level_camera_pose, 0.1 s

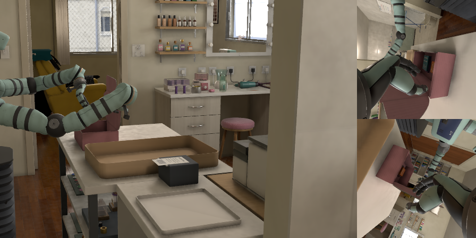R -237 382 2037, 32 50 80, -93 0 37, 30, tips 13 18 104, 18 61 105, 4 61 105. L -443 419 2352, 49 86 -13, 7 12 99, 35, tips 13 -15 105, 18 -63 106, 3 -63 105. Base. Camera 567, 0 20 98, 100 -1 0
R441596759532550580407500537030t500500500i500500500m500500500 L389605838549586487507512599035t500500500i500500500m500500500 B500500500

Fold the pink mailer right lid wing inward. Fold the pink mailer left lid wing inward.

R441595759532550580407500537030t500501500 L390602848564572475526510596030t500499500i500502500m500502500
